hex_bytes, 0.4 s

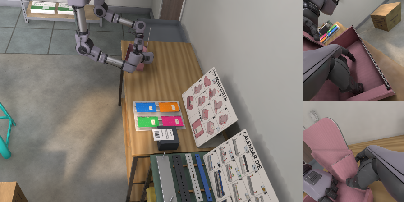R 119 1114 1455, -10 57 81, 99 0 12, 19, tips 15 22 125, 22 68 126, 5 44 75, -11 40 66, -27 38 59. L 48 1223 1566, 0 100 0, -1 0 100, 44, tips 14 -7 124, 24 -88 126, 5 -43 74, -11 -40 66, -27 -38 60. Base. Camera 2039, 10 73 67, 99 -14 0

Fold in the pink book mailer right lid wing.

8077C0803800800800FFF82194C7977EC70B7958008017C58028007C78038017D28008008008008008008918008008007F58127F9800800800800800800800800800800800800
